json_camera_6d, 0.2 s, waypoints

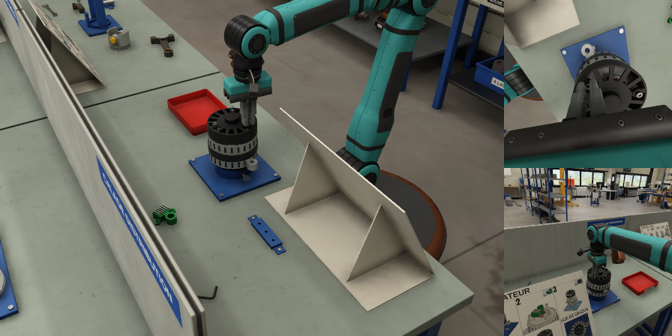R -9 -124 1313, 1 79 61, -91 26 -31, 8. Base. Camera 894, -1 -79 -61
{"arm": {"position": [-0.009, -0.124, 1.313], "rotation": [0.404, 0.557, -0.726, -0.915, 0.256, -0.312], "gripper": 0.008}, "base": [0.000, 0.000, 0.000]}

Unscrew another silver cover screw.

{"arm": {"position": [-0.009, -0.123, 1.313], "rotation": [0.846, 0.318, -0.427, -0.532, 0.524, -0.665], "gripper": 0.000}, "base": [0.000, 0.000, 0.000]}
